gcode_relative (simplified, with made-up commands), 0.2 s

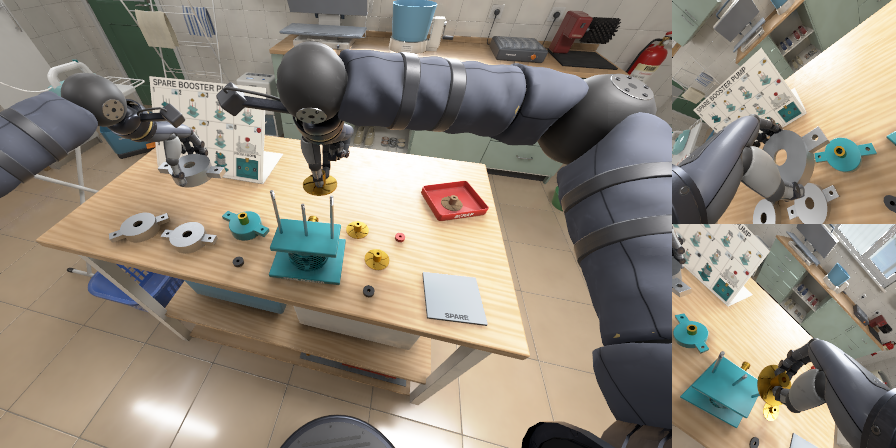R 523 -22 286, 0 0 -100, 98 -20 0, 12, tips 14 33 124, 24 60 126, 5 59 125, -10 43 56, -22 42 50. L 668 266 222, 0 0 -100, -97 24 0, 81, tips 15 -1 124, 21 -96 125, 4 -98 125, -13 -94 122, -28 -93 107. Base. Head -6 48. Camera 129 -8 585, 67 -7 -74, -11 -99 0

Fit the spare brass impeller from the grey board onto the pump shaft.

T1 G91 G1 X11.0 Y27.6 Z-7.2 A-0.3 B-0.1 C-1.7 S0.2
T2 G91 G1 X0.0 Y0.0 Z0.0 A0.0 B0.0 C0.0 S66.5
